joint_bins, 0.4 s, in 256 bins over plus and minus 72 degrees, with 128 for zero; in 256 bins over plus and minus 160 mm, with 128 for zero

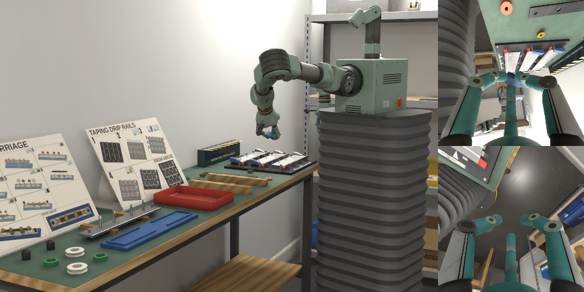R joints 105 53 -119 119 -112 86 -68, 405 -270 118, -6 0 -100, 27 -96 -2, 37, tips 0 -27 146, 23 14 147, -23 13 146. L joints 10 103 -32 141 -82 32 67, 314 264 176, 28 -61 -74, 75 62 -24, 16, tips 0 16 146, 13 -8 145, -15 -8 146. Torso joints 437. Base. Camera -1134 2097 505, 68 -72 -16, -72 -69 0

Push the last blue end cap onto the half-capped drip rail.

128 128 128 128 128 128 128 67 128 128 128 128 128 128 128 128 128 155 117 105 124 132 138 102 1 128 128 128 128 128 128 128 128 128 128 128 128 128
